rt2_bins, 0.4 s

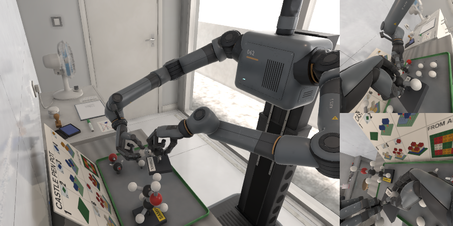R 595 -121 943, -58 78 -23, 69 32 -65, 17, tips 17 30 123, 25 62 124, 6 65 125, -14 43 57. L 533 -64 968, 26 -14 -96, -67 68 -28, 31, tips 16 -22 123, 26 -69 125, 6 -70 125, -14 -42 56. Base. Camera 839 536 1481, -44 -76 -47, -87 49 2

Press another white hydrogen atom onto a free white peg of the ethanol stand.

0 128 128 128 128 129 128 250 128 128 128 128 128 128 128 128 128 128 128 128 128 128 128 128 128 128 212 127 132 130 128 126 129 128 126 129 128 128 128 128 128 128
